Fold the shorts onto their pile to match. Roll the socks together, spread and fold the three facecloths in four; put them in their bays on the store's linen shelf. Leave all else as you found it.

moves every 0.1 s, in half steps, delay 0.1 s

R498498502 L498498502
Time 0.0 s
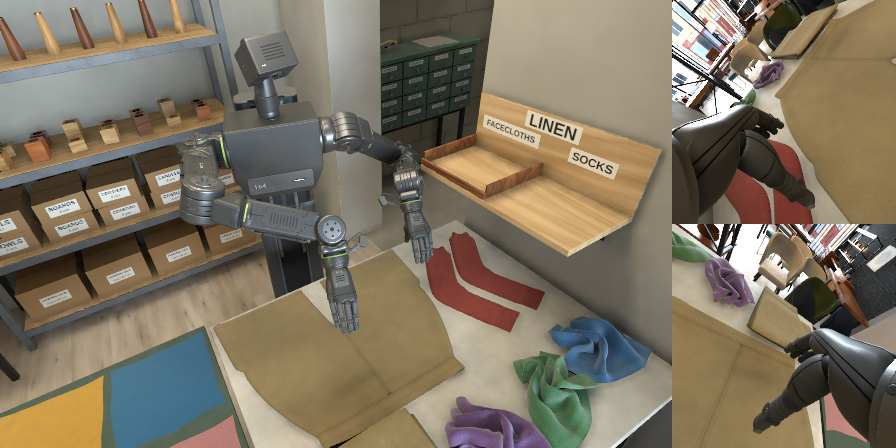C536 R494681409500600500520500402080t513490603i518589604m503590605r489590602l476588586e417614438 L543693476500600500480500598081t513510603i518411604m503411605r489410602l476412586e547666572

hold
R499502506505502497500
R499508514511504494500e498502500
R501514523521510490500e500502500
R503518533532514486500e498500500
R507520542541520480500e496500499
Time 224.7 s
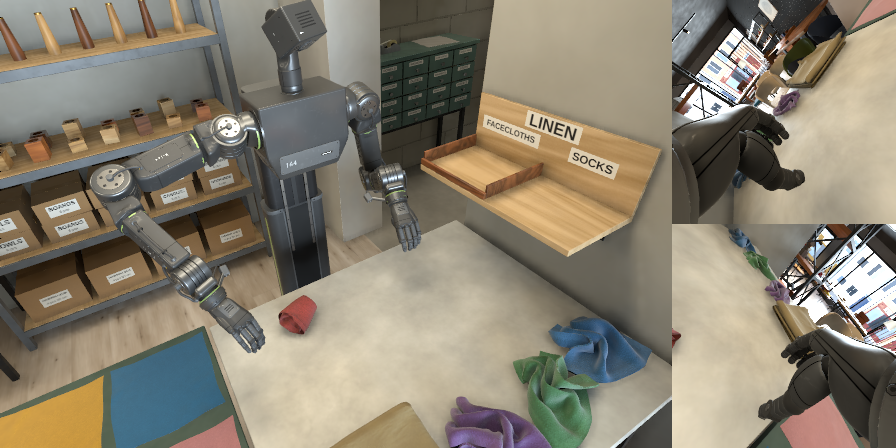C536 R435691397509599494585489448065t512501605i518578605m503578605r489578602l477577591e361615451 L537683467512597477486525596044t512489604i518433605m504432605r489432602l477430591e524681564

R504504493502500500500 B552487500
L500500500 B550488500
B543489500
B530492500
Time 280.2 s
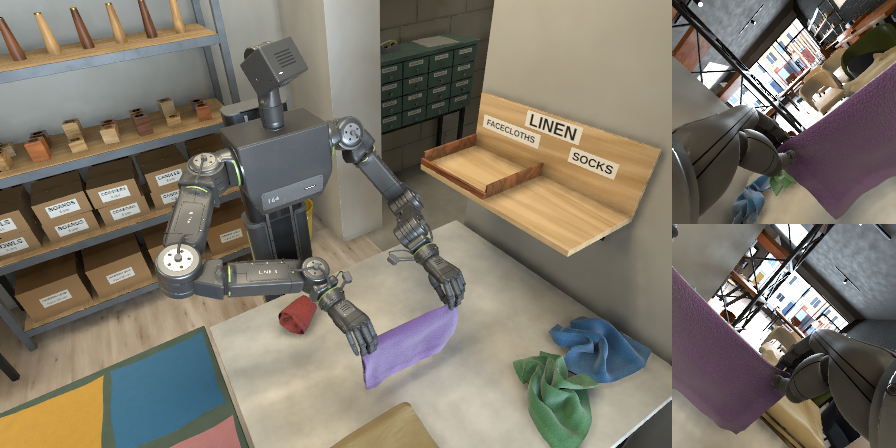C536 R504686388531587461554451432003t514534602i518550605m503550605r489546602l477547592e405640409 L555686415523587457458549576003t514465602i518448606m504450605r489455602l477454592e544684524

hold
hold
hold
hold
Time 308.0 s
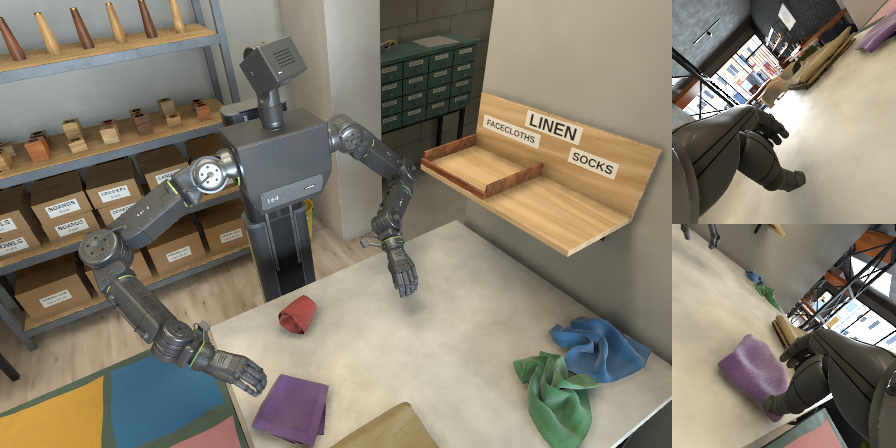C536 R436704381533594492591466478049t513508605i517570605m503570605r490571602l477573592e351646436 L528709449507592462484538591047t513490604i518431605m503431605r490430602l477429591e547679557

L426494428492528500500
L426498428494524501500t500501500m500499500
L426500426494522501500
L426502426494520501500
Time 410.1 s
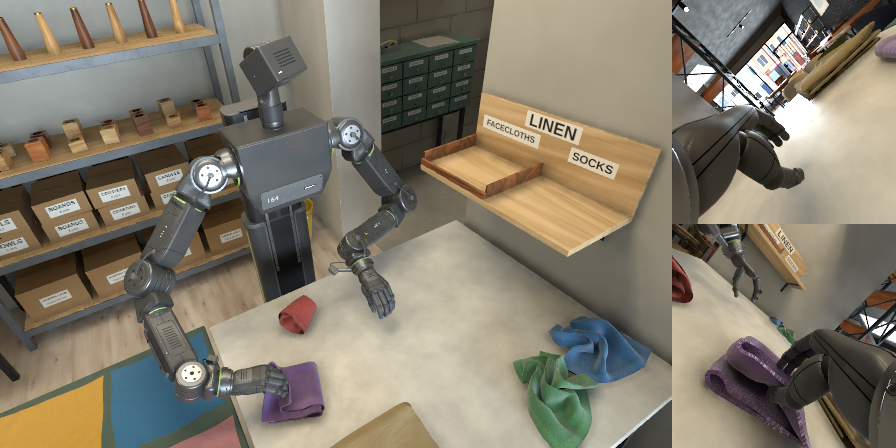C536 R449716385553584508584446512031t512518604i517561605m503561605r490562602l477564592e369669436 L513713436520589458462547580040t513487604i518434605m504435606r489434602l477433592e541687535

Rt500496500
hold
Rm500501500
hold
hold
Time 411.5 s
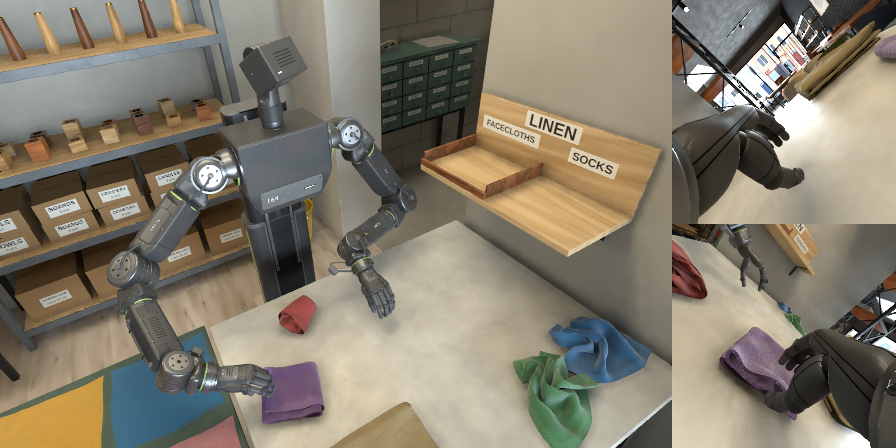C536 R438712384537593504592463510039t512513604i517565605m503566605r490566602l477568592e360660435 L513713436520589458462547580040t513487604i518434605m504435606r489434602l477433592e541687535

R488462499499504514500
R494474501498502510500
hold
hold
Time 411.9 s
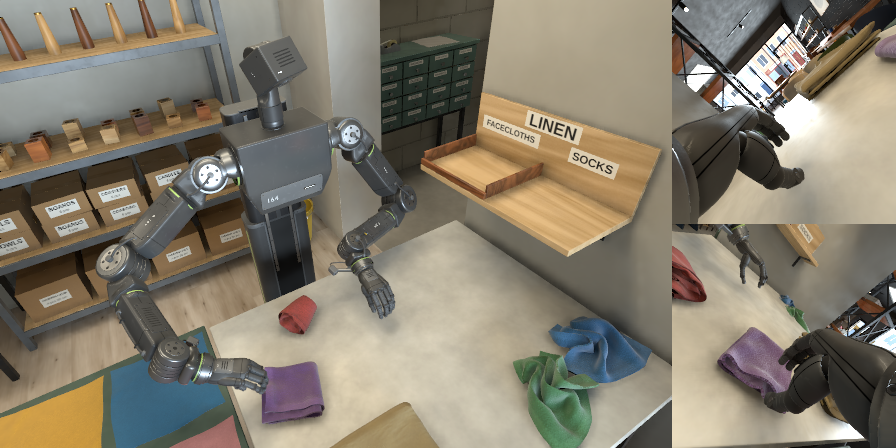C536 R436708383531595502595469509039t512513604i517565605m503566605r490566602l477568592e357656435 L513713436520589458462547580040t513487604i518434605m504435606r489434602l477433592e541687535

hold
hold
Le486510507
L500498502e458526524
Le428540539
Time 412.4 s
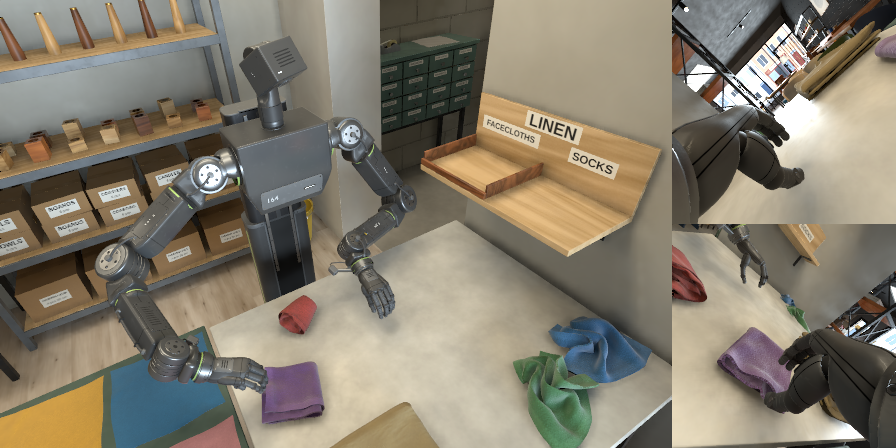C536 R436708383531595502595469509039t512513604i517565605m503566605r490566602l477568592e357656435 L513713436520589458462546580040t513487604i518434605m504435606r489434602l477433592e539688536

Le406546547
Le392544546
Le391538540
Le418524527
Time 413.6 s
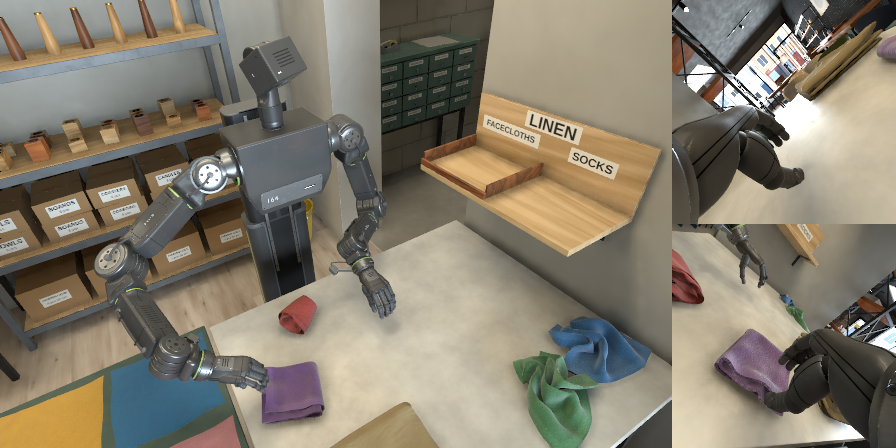C536 R437705383531595502595469507039t512513604i517565605m503566605r490566602l477568592e357655434 L514711435520588458462547580040t513487604i518434605m504435606r489434602l477433592e519697544

R563420514500520498500 L542450466
R568424515500520498500i500501500 L543450464498500500500t500499500r500501500l500501500
R570436515500520498500 L541452464
R574448516500520498500t500499500i500501500m500501500r500501500l500501500 L539454463
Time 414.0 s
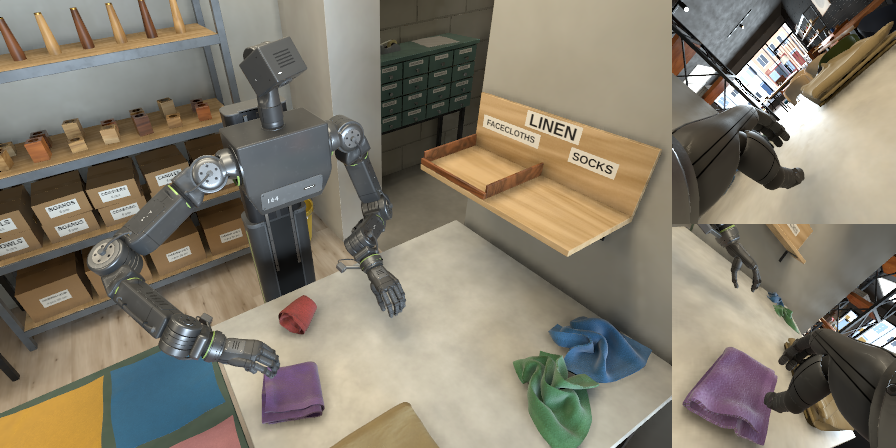C536 R446694385531595499595469498039t512513604i517565605m503566605r490566602l477568592e356650432 L520704430520588458462547580039t513487604i518435605m504435606r489434602l477433592e523696538

R578462517500518498500 L538458465
R580470518500516500500t500498500i500502500m500502500r500502500l500502500 L538460465500502500500
R584476518500514500500 L538460465502504500500
R588478519498514500500t500498500i500502500m500502500r500502500l500502500 L536462465
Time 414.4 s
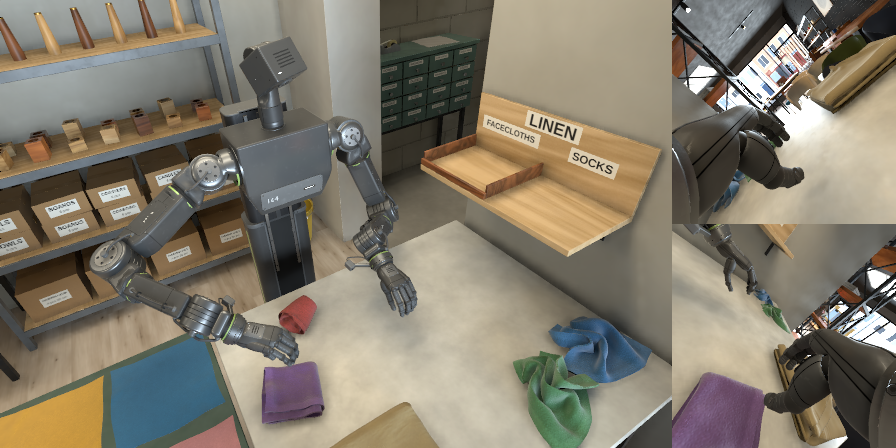C536 R460687387530595496594469487042t512512604i517567605m503567605r490567602l477569592e362651428 L527697423520588457463547580038t513486604i518435605m504435606r489435602l477434592e529694529

R590482518498514498500 L534464466502504500500
R594484519498514498500t500498500i500502500m500502500r500502500l500501500 L534464466m500501500
R596486519500514498500m500501500r500501500 L534464468502504500500i500501500
R600488520500514500500t500498500i500502500m500502500r500502500l500502500 L532468468502504500500
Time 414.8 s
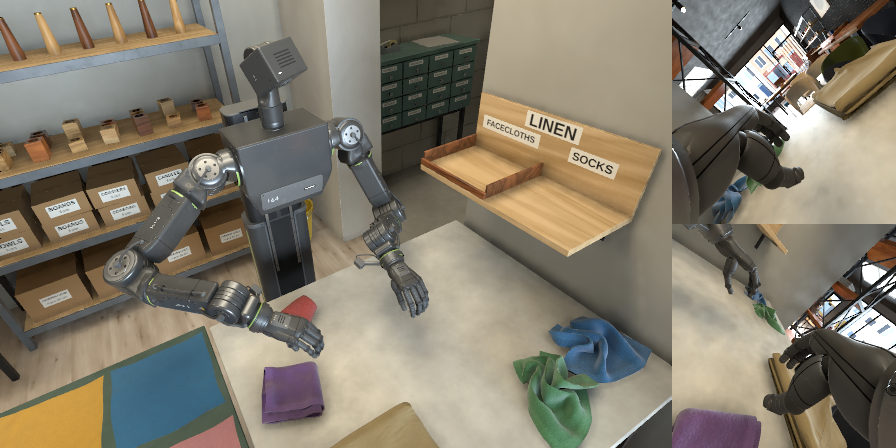C536 R472684389530595494593469481045t512511604i517568605m503569605r489569602l477571592e369654425 L532692418519589458464546581038t513486604i518435605m504436606r489435602l477434592e532692524

R604488519500514500500m500501500r500501500 L532470468502504502500e530474464
R604492519498512500500m500501500r500501500 L529474470502504502500r500501500
R590494518498510500500 L524478475t500499500
R570496515498508500500 L518482482
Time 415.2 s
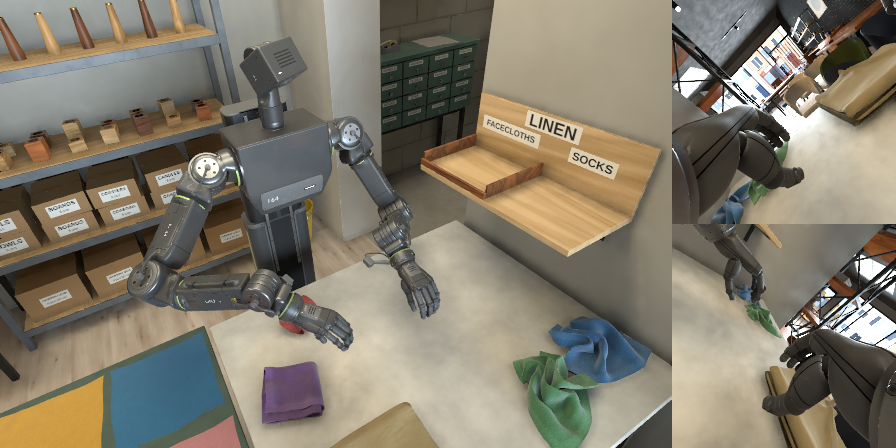C536 R488683392530595492592469474049t512509604i517570605m503570605r489570602l477573592e383660421 L537687412517590459466544583037t513486604i517436605m504436605r489435602l477434592e537688518

R543496509 L511488488500502500500
hold
hold
hold
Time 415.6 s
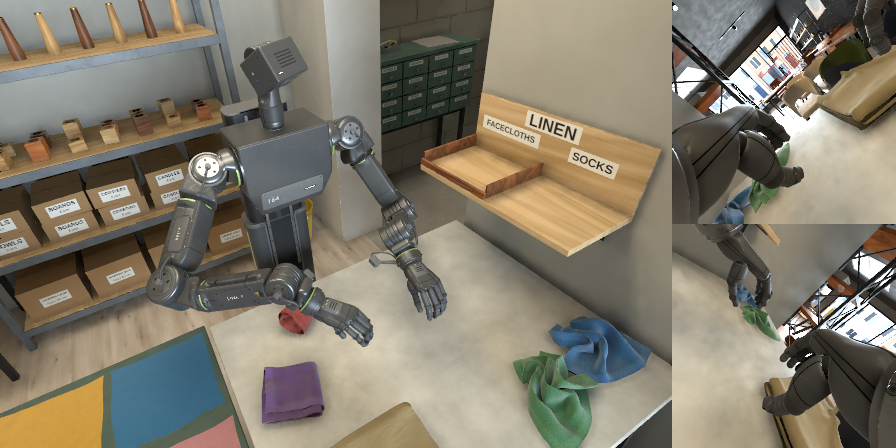C536 R498682394529595490591469471049t512509604i517570605m503570605r489571602l477573592e392663420 L540685409516590459466544583036t513485604i517436605m504436605r489436602l477434592e538686515

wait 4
R497500503
hold
hold
hold
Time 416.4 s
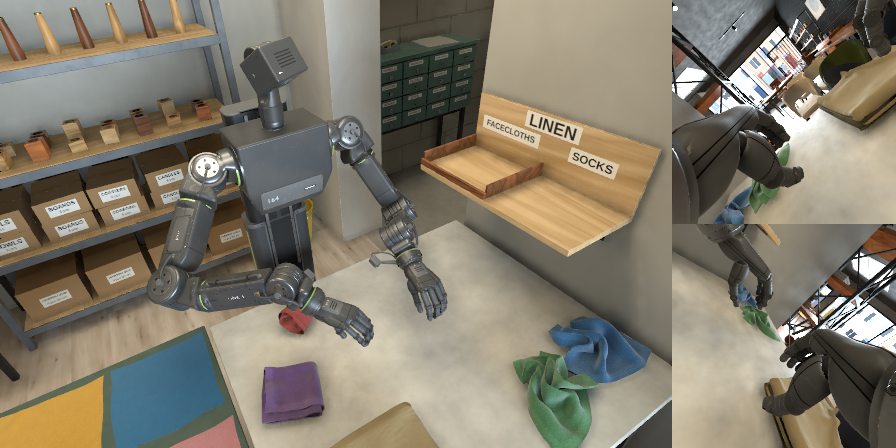C536 R498683394530595490591469471049t512509604i517570605m503570605r489571602l477573592e392663420 L540685409516590459467544583036t513485604i517436605m504436605r489436602l477434592e538686515

R500500502 L500500502
R500508502e501504496 L500508502e500510500
R500524502e501520496 L500524502e500526500
R500544502e500540498 L500544502e498544500
R500560502e502554500 L500560502e498554502
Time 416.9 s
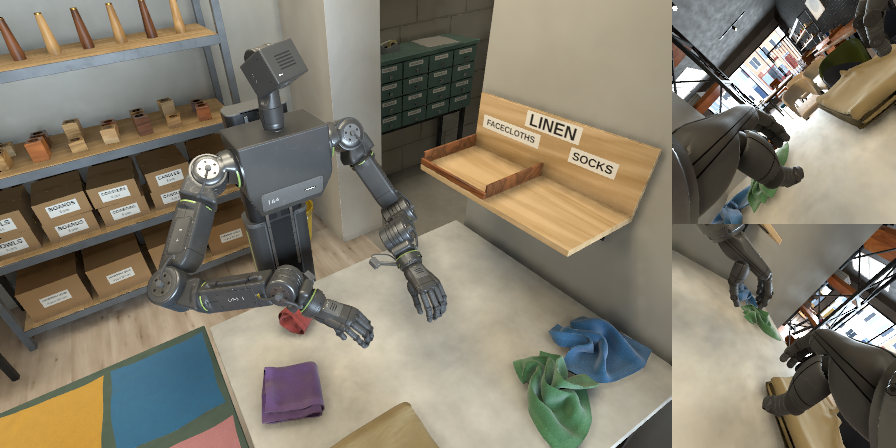C536 R498686394529595490591469471049t512509604i517570605m503570605r489571602l477573592e392665420 L540688409516590459467544583036t513485604i517436605m504436605r489436602l477434592e538689515

R500564500e502560502 L500566502e497558503
R500562502e502558502 L500562502e498558502
R500552502e502556498 L500552502e500554498
R500538502e503548497 L500536502e504548493
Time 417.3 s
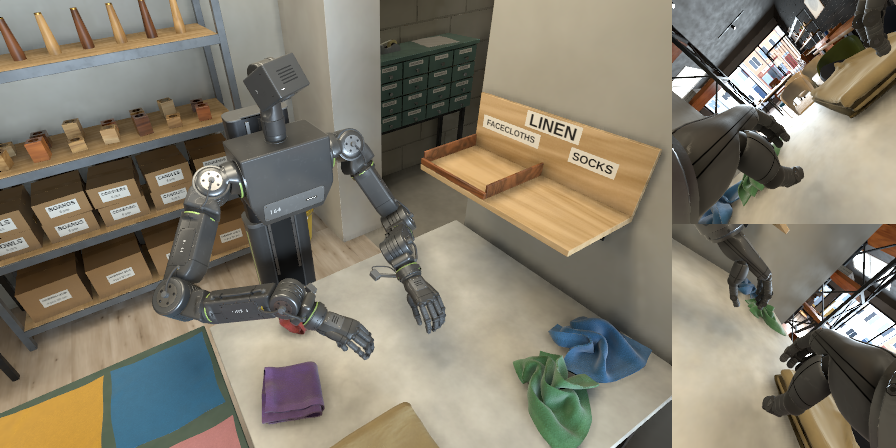C536 R498695394529595490591469471049t512509604i517570605m503570605r489571602l477573592e392673420 L540698409516590459467544583036t513485604i517436605m504436605r489436602l477434592e538696516

hold
L500506502
hold
hold
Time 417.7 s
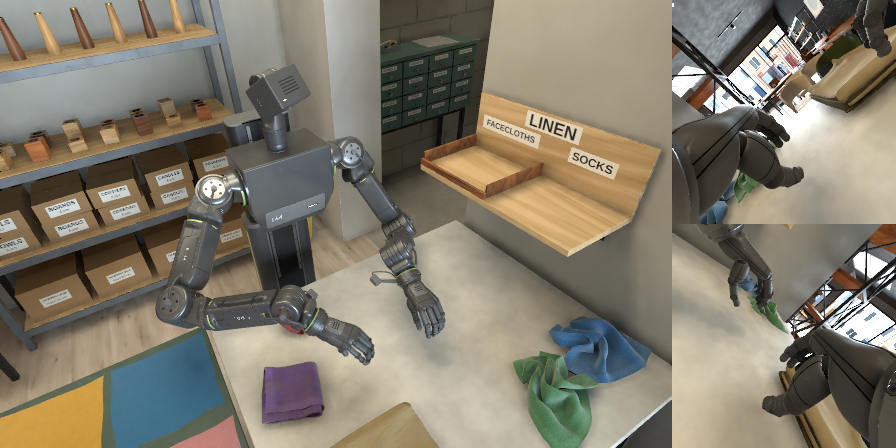C536 R498699394530595490591469471049t512509604i517570605m503570605r489571602l477573592e392679420 L540701409516590459467544583036t513485604i517436605m504436605r489436602l477434592e538702515

hold
B505499507
B515497521
B528494539
R503504497502500500500 B538492553
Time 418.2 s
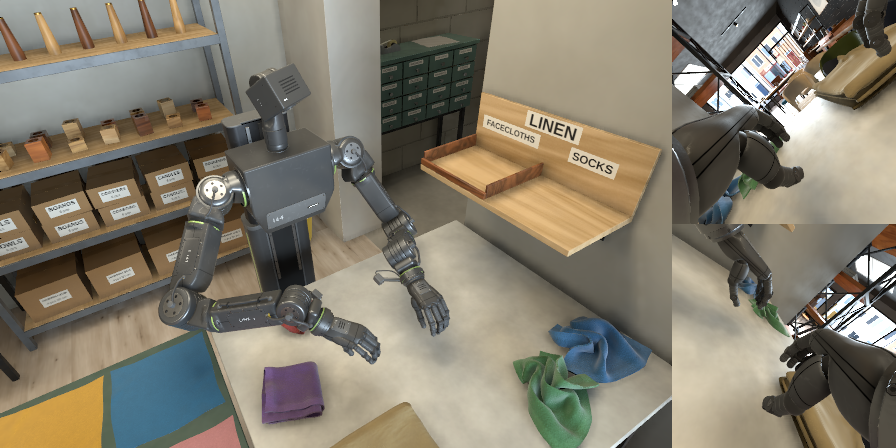C536 R506698392530595492592469476049t512509604i517570605m503570605r489571602l477573592e400679411 L547701410519590460462544581036t513485604i517436605m504436605r489436602l477434592e540702515

B546491564
R500500500 B551491570
B553490573
B551491570
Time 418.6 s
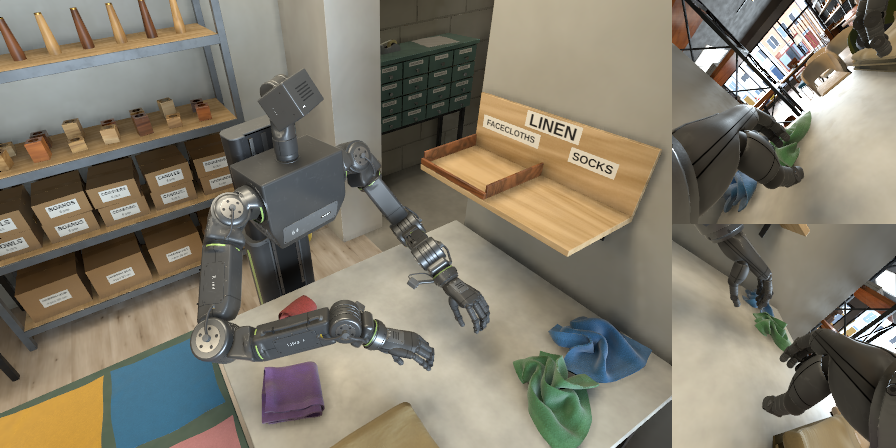C536 R538699387531595498595469494049t512509604i517570605m503570605r489571602l477573592e430679385 L575701412526590465447544572036t513485604i517436605m504436605r489436602l477434592e548702514

B546491564
B538493553
B528494539
B516497523
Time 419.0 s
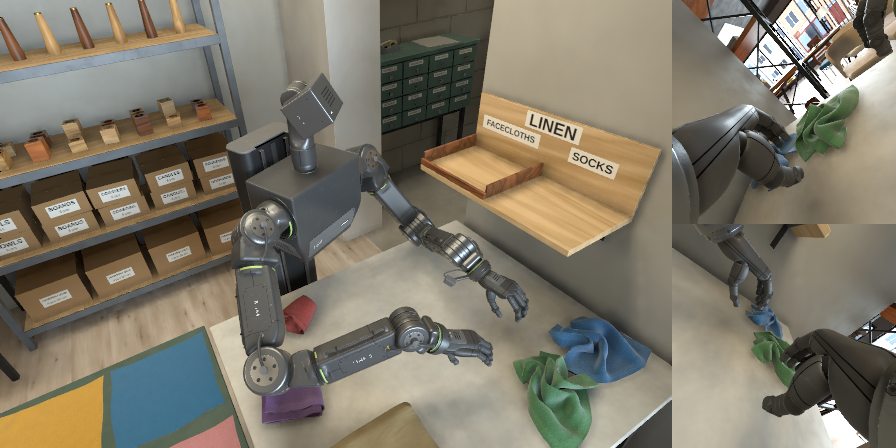C536 R565699387531595503595469509049t512509604i517570605m503570605r489571602l477573592e457678369 L597702418531590469436544563036t513485604i517436605m504436605r489436602l477434592e554702515

hold
hold
hold
hold
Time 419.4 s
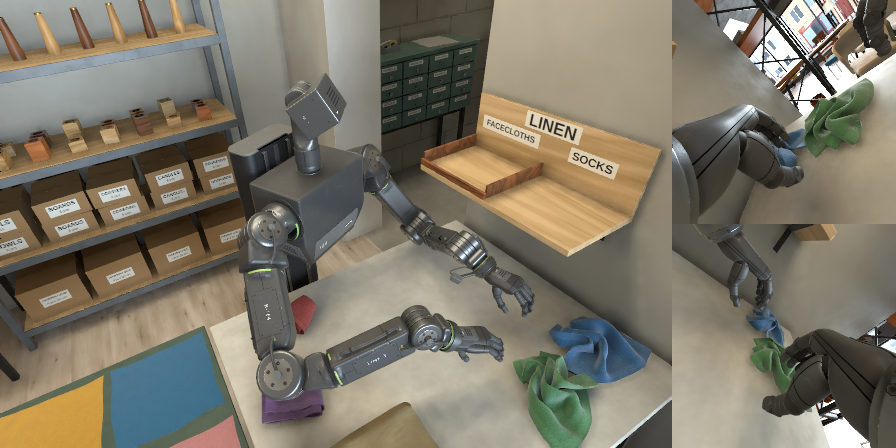C536 R566698389531595503594469511049t512509604i517570605m503570605r489571602l477573592e460679368 L598701420532590469435544562036t513485604i517436605m504436605r489436602l477434592e554702516

hold
hold
hold
hold
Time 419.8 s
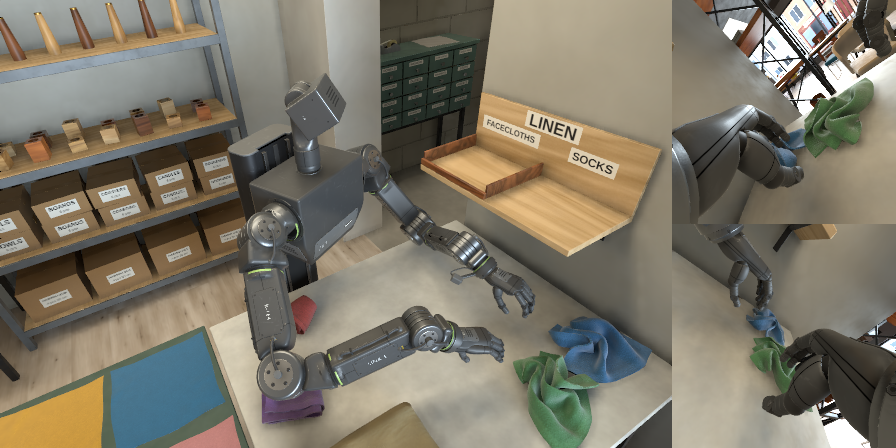C536 R567699388531595504594469511049t512509604i517570605m503570605r489571602l477573592e460679368 L599701419532590470435544562036t513485604i517436605m504436605r489436602l477434592e554702515

R512502503i500499500m500499500r500499500l500499500
R530506504500498500500t501502500i500497500m500497500r500497500
R548510506500496500500t501505500m500499500l500497500
R559516509500494498500t500502500m500498500l500500499
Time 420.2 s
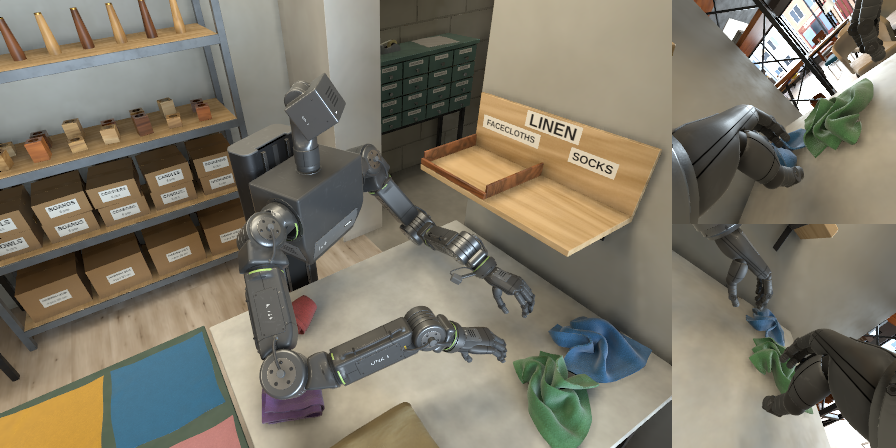C536 R571700389531595504594469512045t513510604i517568605m503569605r489568602l477571592e463679369 L599701419532590470435544562036t513485604i517436605m504436605r489436602l477434592e554702515

R561522509t500502500i500499500m500499500r500498500l500497499
R562526507498496498500t500506500i500496500m500497500r500496500l500496500
R558528507498496498500t500503500m500496500l500496500
R556532508498494498500t500503500i500498500m500499500r500496500l500496500
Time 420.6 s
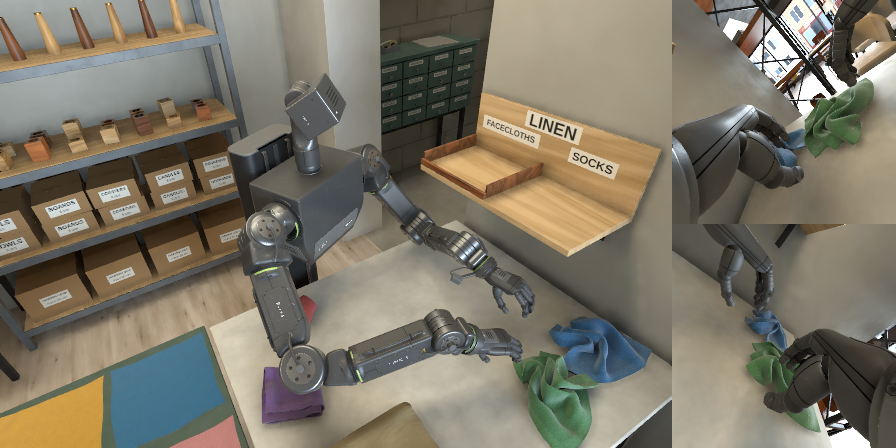C536 R581704390531595505594468514037t513515604i517565605m503566605r489565602l477567592e472680373 L599701419532590470435544562036t513485604i517436605m504436605r489436602l477434592e554702515

R552536507i500499500m500498500r500498500l500498500
R547538508500496498500m501500500r500498500l500498500
R541540507t500505500i500497500m500498500
R538544506500498498500t500501500i500498500m500498500r500498500l500498500
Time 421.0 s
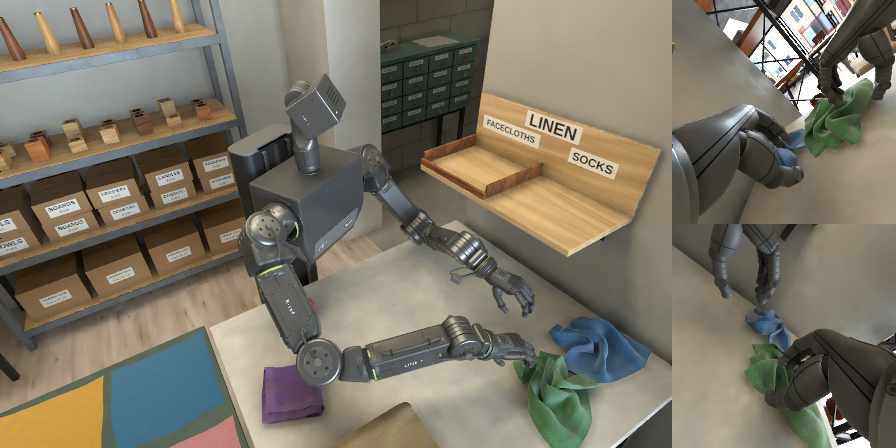C536 R589710391532595506593468517035t513517604i517563605m504565605r490562602l477564592e480680377 L599701420532590470435544562036t513485604i517436605m504436605r489436602l477434592e554702515

R534550505t500501500m500499500r500499500
R530556504t500506499i500497500m500498500
R523550505498500500500t500501500i501500500m500500501
R516540503t500505499i500498500m500499500r500496500l500496500
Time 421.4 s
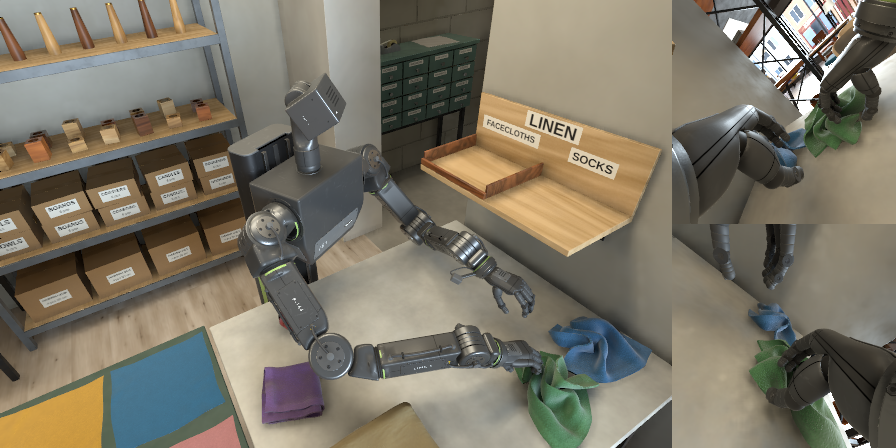C536 R594717391532595506593467517029t513520604i517561605m504563605r490561602l477563592e484682380 L599701420532590470435544562036t513485604i517436605m504436605r489436602l477434592e554702515

R507524504t500497500i500501500m500498500r500499500l501500500
Ri500500501r500501500l500501500
Ri500501500r500502500
hold
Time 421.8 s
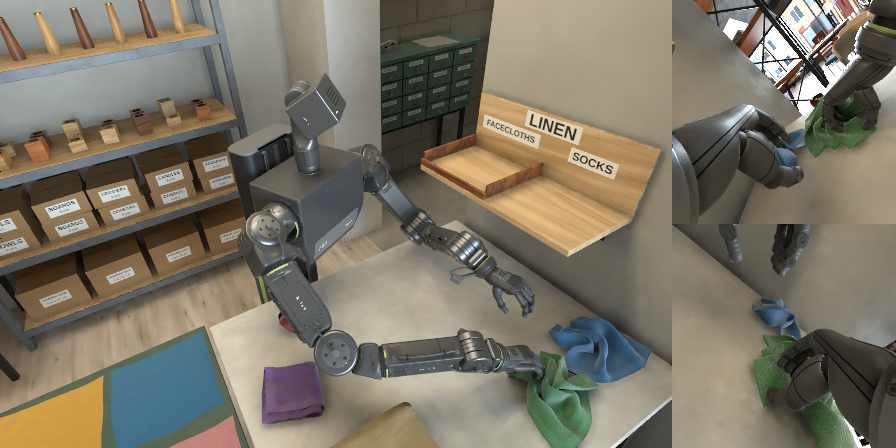C536 R596721392532595506593467517029t513519604i518561605m504561605r490561602l477563592e486683383 L599701420532590469435544562036t513485604i517436605m504436605r489436602l477434592e554702515

Rt500498501i500500499
hold
hold
R500500500
Ri500500501
Rt500497500
R498500502t499497500i500499501
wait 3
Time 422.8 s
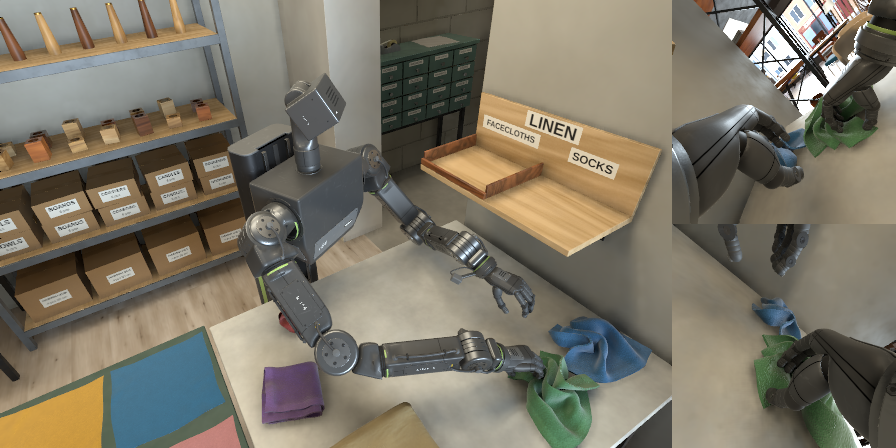C536 R596721392532595506593467517030t513518604i517560606m504561605r490561602l477563592e486683383 L599701420532590469435544562036t513485604i517436605m504436605r489436602l477434592e554702515

Rt500501500i500496499m500499500r500496500l500495500
R500500500499500504500t500507499i500494499m500498500r500493500l500493500
R500500500499500506500t501511498i500492498m500497499
R502500502498500508500t501512497i500493498m500496499r500496500l500496500
R500502502500500508500i500495499r500497500l500497500
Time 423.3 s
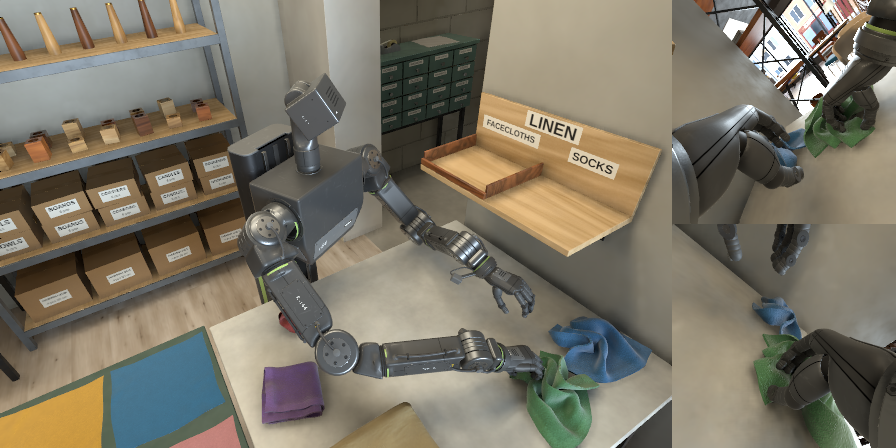C536 R596721391530595505594469517018t513526603i517554604m504559605r490554602l477556592e487682383 L599701420532590469435544562036t513485604i517436605m504436605r489436602l477434592e554702515

R500500502500500508500t500505499i500497500m500497500l500497500
R500500502498500508500i500498500r500498500
R502500502498500508500t500502500i500497500m500498500r500498500l500498500
Rt500503500m500498500r500497500l500498500
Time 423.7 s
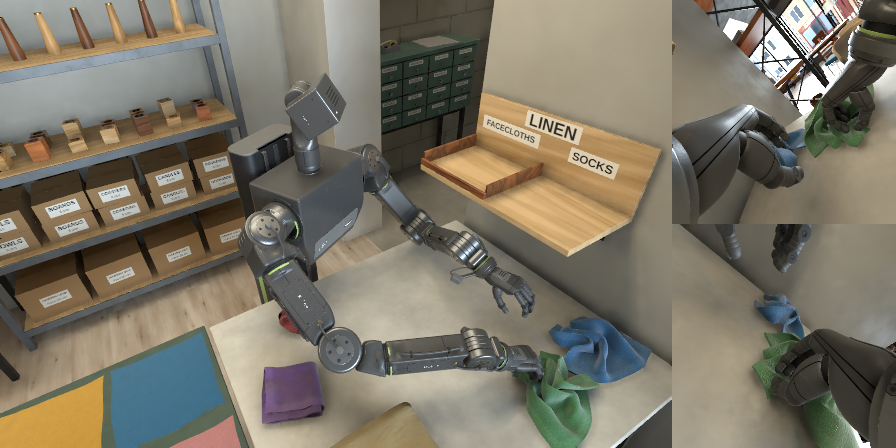C536 R596722392526596505595474518008t514532602i517550604m504555604r490552602l477553592e489681384 L599701420532590469435544562036t513485604i517436605m504436605r489436602l477434592e554702515

Ri500497499m500498500l500498500
Rt500503499i500496499m500497500r500497500l500497500
R500500500t500504499
R500502500
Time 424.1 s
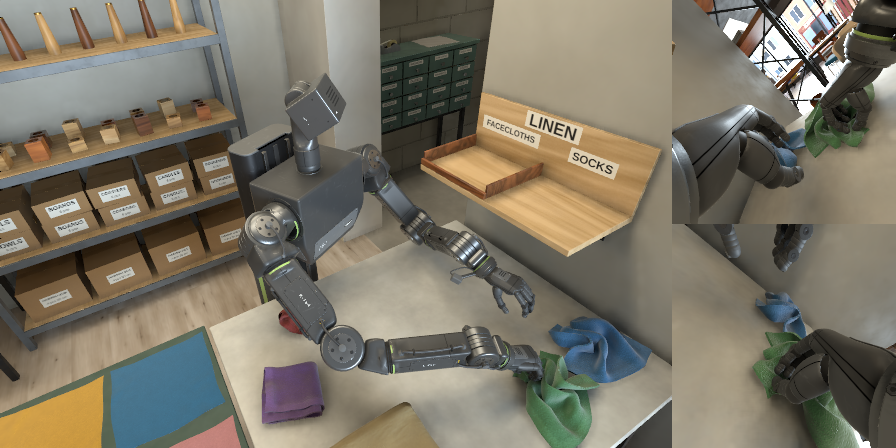C536 R596722392524597505595475518005t514533602i518548604m504553604r490548602l476550592e490680384 L599701420532590469435544562036t513485604i517436605m504436605r489436602l477434592e554702515

Ri500496499m500498500r500498500l500499500
Rt500504499m500498500l500499500
Rt500505499m500498500l500498500
Rr500499500
R498502502t500503499r500499500
Rt500501500i500497500r500498500
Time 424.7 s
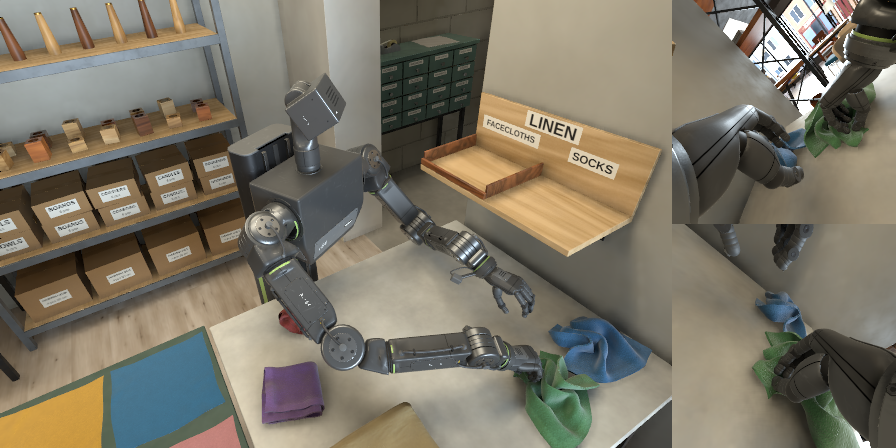C536 R597722392524597505595475518004t513533603i518547605m504551605r489546602l476547592e490680384 L599701420532590469435544562036t513485604i517436605m504436605r489436602l477434592e554702515

Rt500499500i500498500l501499500
Rt499499500i500499500m500499500
Rt499498500
Rt500503499i499498499m500498500
R500502502t501508498i499495499m500497500
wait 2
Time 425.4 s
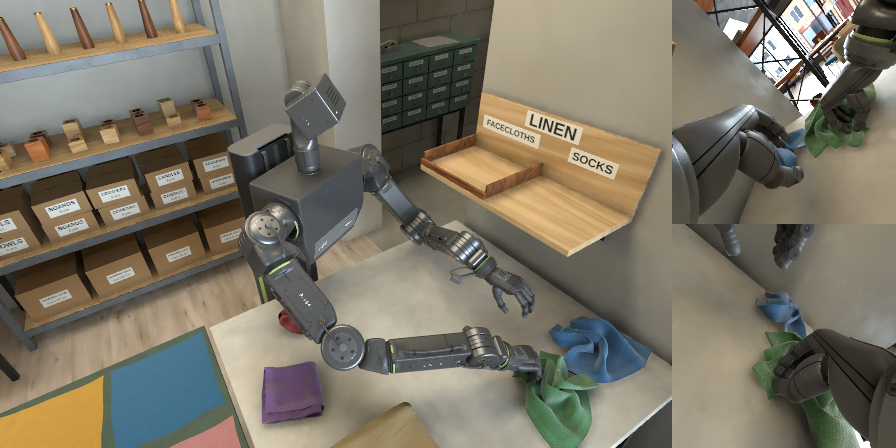C536 R597722392524597505595475518002t513533603i517546605m504550605r489545602l477546592e490680385 L599701420532590469435544562036t513485604i517436605m504436605r489436602l477434592e554702515

Rt501507498i500494498m500497499r500498500l500498500
Rt501508497
Rm500497499
hold
R498502500
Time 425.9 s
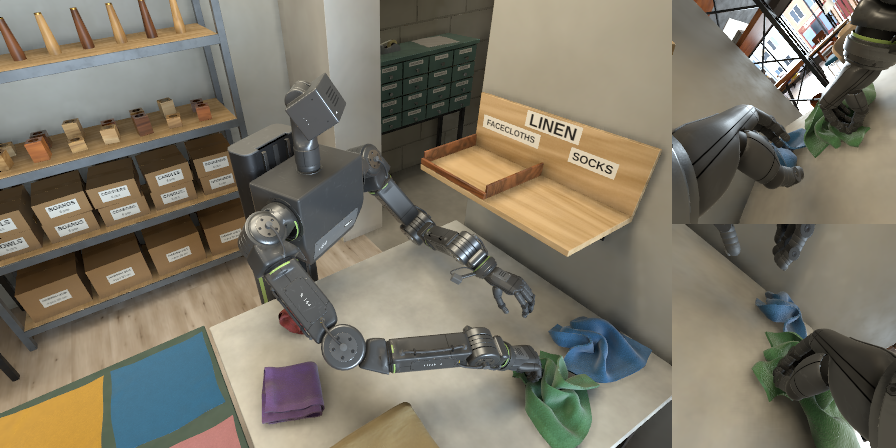C536 R597722392524597505595475518000t514538602i518544604m503548604r489543602l477545592e490680385 L599701420532590469435544562036t513485604i517436605m504436605r489436602l477434592e554702515

Rt500503499
hold
hold
R498502502
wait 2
R498498502
R498494502500500502500t501502500i500497499
R498490500t500499500i500499499m500500501r500502500l499502500
R496486501t500494502i500504501m500502501r500506500l499506500
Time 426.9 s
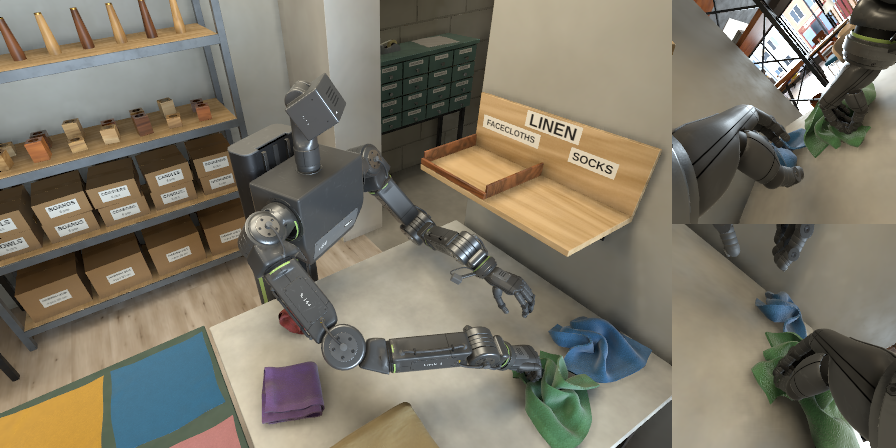C536 R597722392524597504595476518000t513537602i518544605m503548604r490543602l477545592e490680384 L599701420532590469435544562036t513485604i517436605m504436605r489436602l477434592e554702515

R496484501t500487502i500510501m500508501r500512500l500510500
R496482501t500492502i500506501m500503500r500507500l500506500
R494482501500500502500t500490501i500509500m500507500r500509500l500508500
R492482500t500497500i500503500m500502500r500503500l500503500
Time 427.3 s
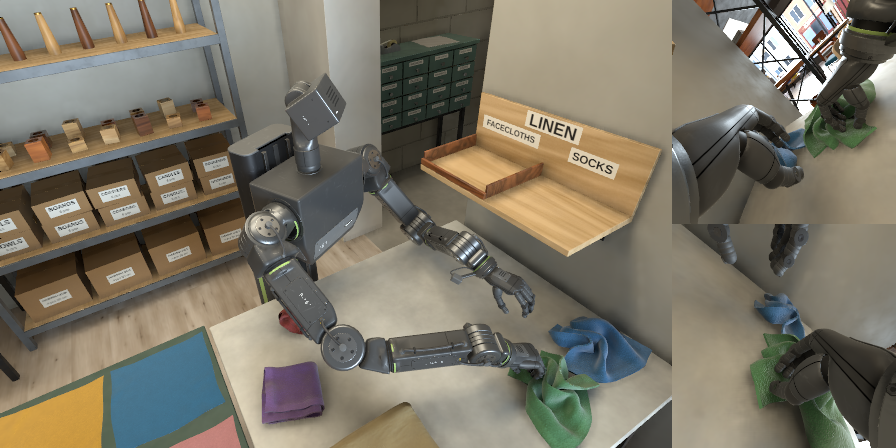C536 R596720392523597504596476518014t513526604i518553605m503553605r489553602l476554592e490679384 L599701420532590469435544562036t513485604i517436605m504436605r489436602l477434592e554702515

R488484499499500504500t500493500i500507500m500507500r500507500l500508500
R486486499t500498500i500502500m500501500r500502500l500503500
R484488499499500504500t500493500i500506500m500506500r500506500l500507500
R482488500t500498500i500502500m500502500r500502500l500502500
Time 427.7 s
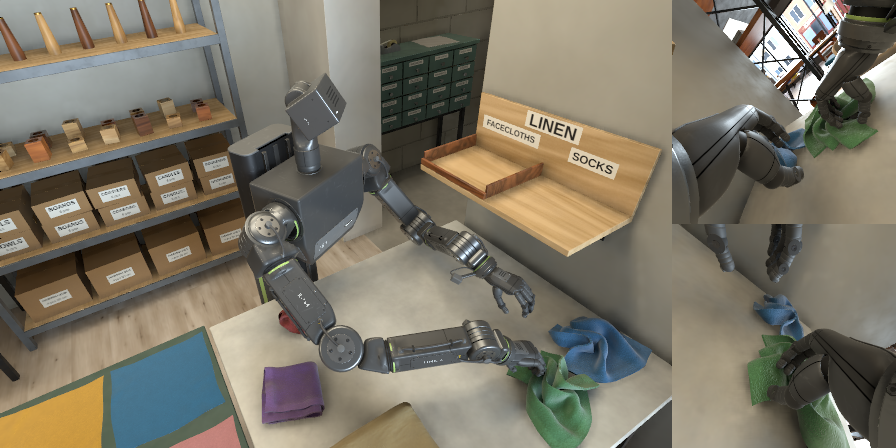C536 R595717392521598504596478518025t513521604i518558605m503558605r489559602l476560592e489679382 L599701420532590469435544562036t513485604i517436605m504436605r489436602l477434592e554702515

R484490499t500493500i500507500m500507500r500507500l500507500
R486492499500500502500t500493500i500507500m500507500r500507500l500506500
hold
hold
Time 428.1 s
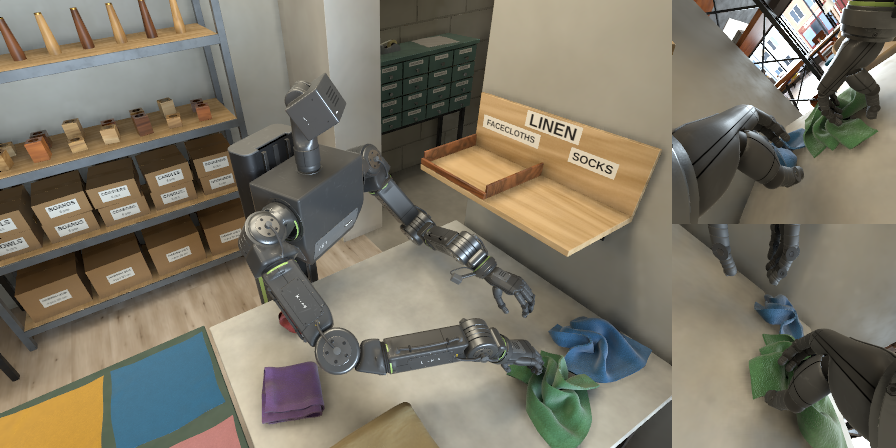C536 R592716391520598504596479518040t513513604i518566605m503566605r489567602l476568592e487679381 L599701420532590469435544562036t513485604i517436605m504436605r489436602l477434592e554702515

hold
R498498502
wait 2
R500508502500490498500
R501520504500480498500
R501528504501472496500
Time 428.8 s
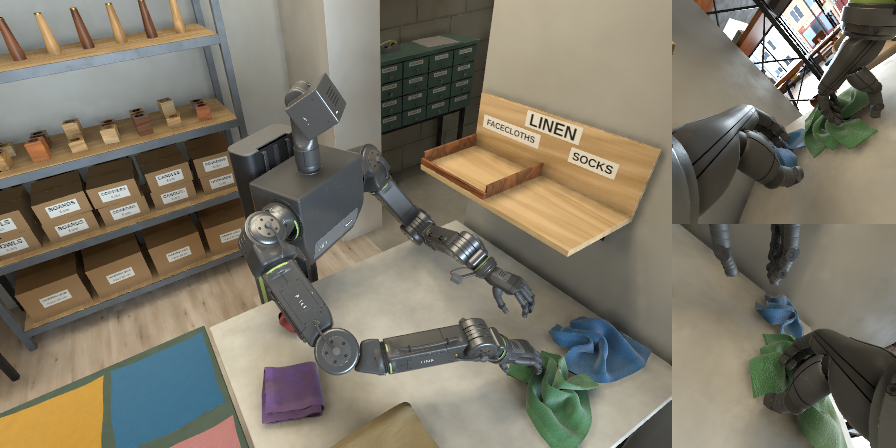C536 R592716391520598504596480518042t513512604i518567605m503567605r489567602l476568592e487679381 L599701420532590469435544562036t513485604i517436605m504436605r489436602l477434592e554702515

R501530504501470496500
R502522502501478496500
hold
hold
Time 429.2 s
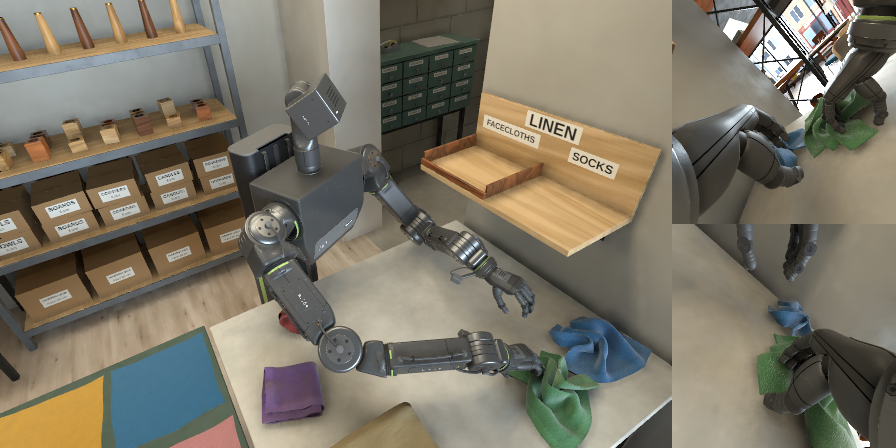C536 R593721392521597508592477533042t513512604i518567605m503567605r489567602l476568592e489679383 L599701419532590470435544562036t513485604i517436605m504436605r489436602l477434592e554702515

hold
R498498502
hold
hold
R498502502
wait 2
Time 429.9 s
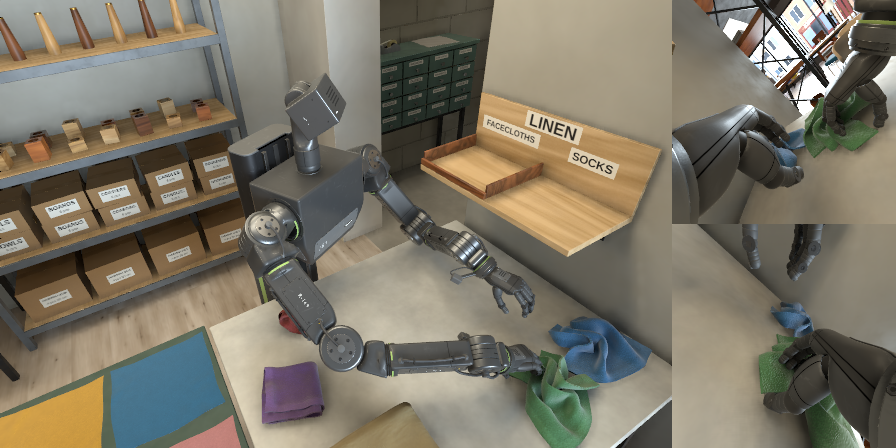C536 R593722392521597508591477534042t513512604i518567605m503567605r489567602l476568592e489679383 L599701420532590469435544562036t513485604i517436605m504436605r489436602l477434592e554702515

hold
R500502502m500499500
hold
hold
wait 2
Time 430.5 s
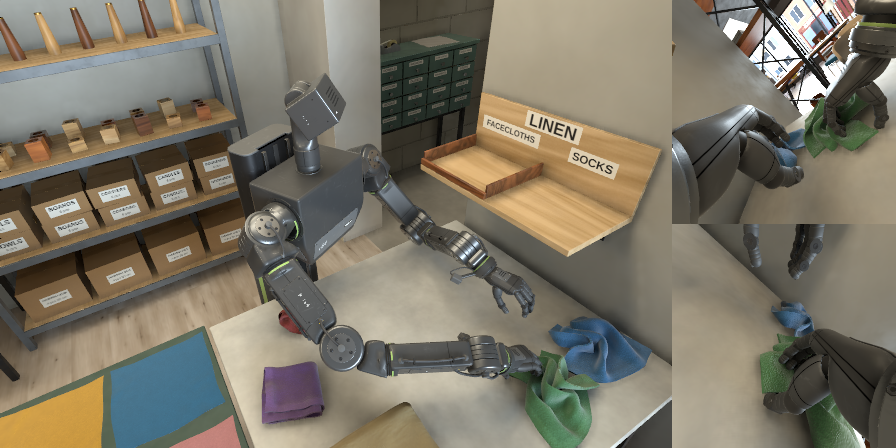C536 R593722392521597508591477534042t513512604i518567605m503567605r489567602l476568592e490679383 L599701420532590469435544562036t513485604i517436605m504436605r489436602l477434592e554702515

R498502500t500502500i500499500r500495500l501496500
Rt500507500i500496500m500498500r500494500l501495500
Rt501512499i500494500m500497500
R500502502t501513498i500493499m500496499r500497500l500497500
R500502502t501510498i500493499m500495499r500496500l500496500
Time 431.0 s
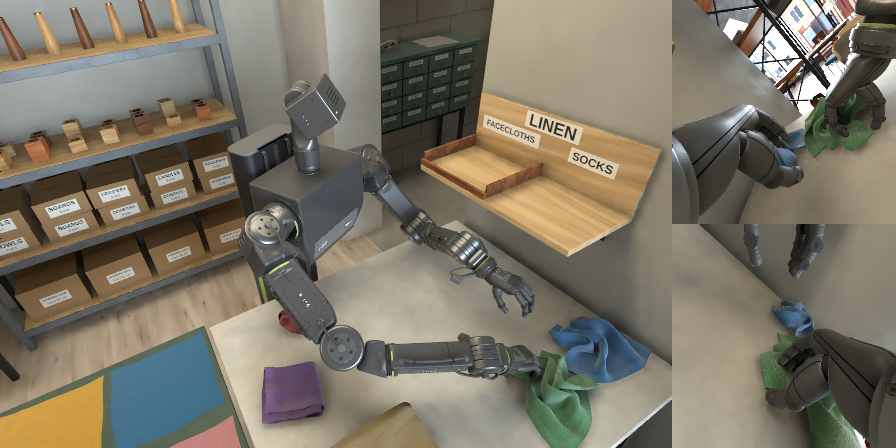C536 R593722392521597508591477534028t513522603i518561605m503564605r489562602l477563592e490680384 L599701420532590470435544562036t513485604i517436605m504436605r489436602l477434592e554702515

Rt500507498i500494499m500494499r500495500l500495500
R498502502500502502500t500505499
Ri500497500m500496500r500496500l500497500
R500502502t500503500i500497500m500496500l500497500
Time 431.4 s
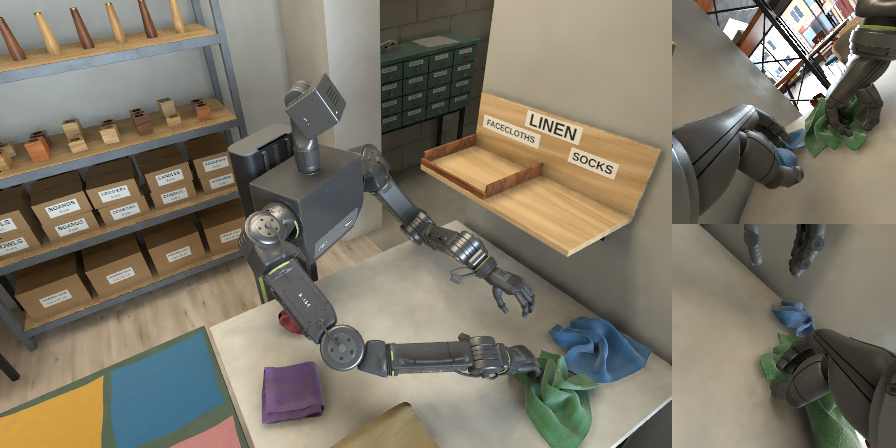C536 R593723392521597508591478534016t514529602i518556604m503560604r489557602l477558592e490680384 L599701420532590469435544562036t513485604i517436605m504436605r489436602l477434592e554702515

Rt500503500i500497500m500496500r500497500
Rt500501500r500497500l500497500
Rt500499501m500497500r500497500l500497500
R498504500t499497501r500497500
Rt499496501i500501500
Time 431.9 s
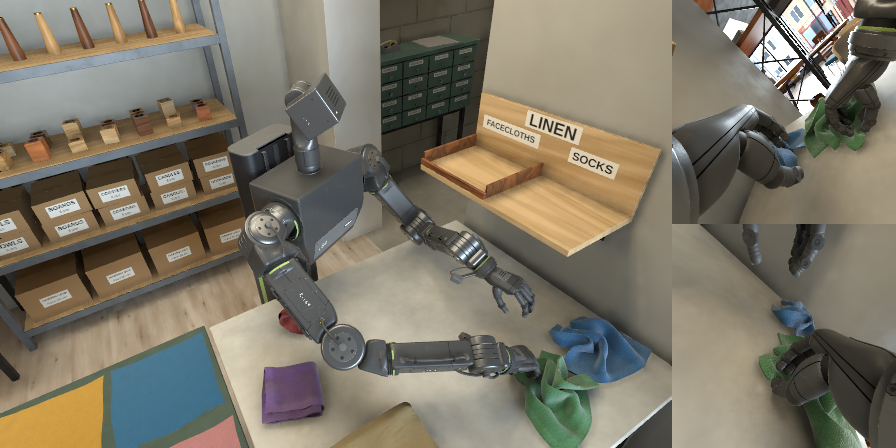C536 R594723392521597508592478534012t514531602i518554605m503557604r489553602l477555592e490679384 L599701420532590469435544562036t513485604i517436605m504436605r489436602l477434592e554702515

Rt499496501l500499500
hold
Rt500498501m500499501
Rt500497501i500501501r500502500l500502500
Ri500502501l500503500
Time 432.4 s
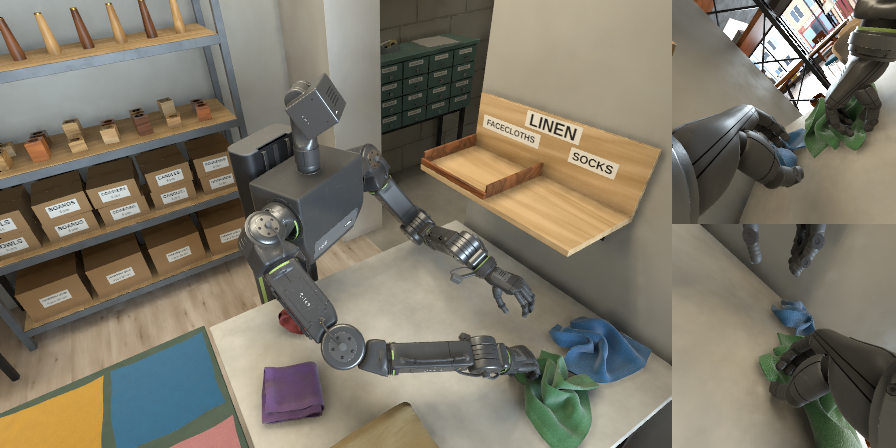C536 R594723392521597508591478534017t513526604i518554604m503557605r489552603l477553592e490679384 L599701420532590469435544562036t513485604i517436605m504436605r489436602l477434592e554702515

R498504502t500504499i499500500m500499500r500499500l500500499
Rt501509498i500497499m500498499l500498500
Rt501512497i500495499m500497499
hold
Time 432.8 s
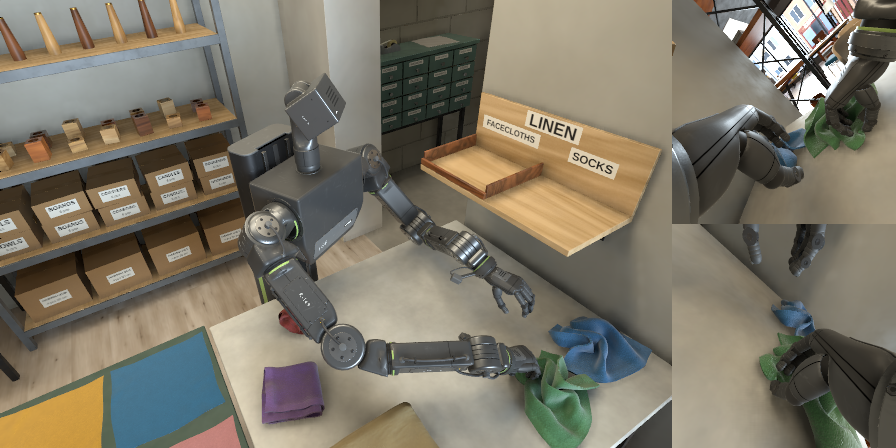C536 R594723392521597508591478534013t513530603i518554605m503557605r489552603l477553592e490679384 L599701420532590469435544562036t513485604i517436605m504436605r489436602l477434592e554702515

R498502502
Ri500497499m500496500r500499500l500499500
Ri500496499r500498500
R498504502t501503499
Rl500499500
Rm500497499r500498499
